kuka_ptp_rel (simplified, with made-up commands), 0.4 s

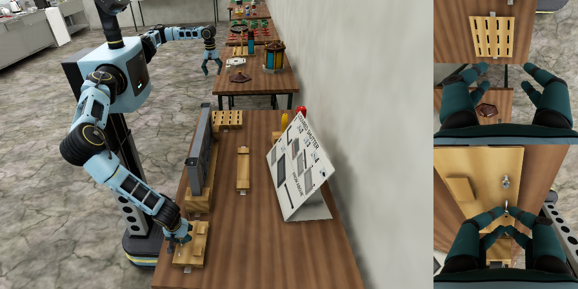R joints 69 80 -122 82 -56 40 -22, 317 -462 58, 0 31 -95, -100 0 0, 6, tips 19 -10 131, 19 12 131, -19 7 130, -19 -8 131. L joints 106 98 -105 113 88 -92 16, 366 459 329, 1 1 -100, -100 -1 -1, 57, tips 18 36 131, 19 -37 131, -19 -36 131, -19 36 131. Torso joints 801. Base. Camera 562 -1030 892, -11 80 -59, 99 9 -8

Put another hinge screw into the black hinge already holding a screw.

R: PTP_REL {A1 3.14, A2 4.25, A3 1.18, A4 4.35, A5 -5.12, A6 3.23, A7 3.77}
R: GRIP(0.0)
L: GRIP(57.0)
